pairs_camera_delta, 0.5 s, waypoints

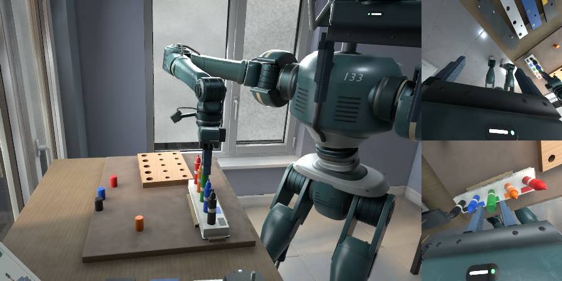R -12 71 869, -5 94 33, -8 -33 94, 35. L 202 -51 425, -4 94 33, -71 -26 65, 110. Base. Camera 509, 4 -94 -34

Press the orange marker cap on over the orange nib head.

R: position x=-52 y=-10 z=-38 | L: position x=+0 y=+0 z=+0
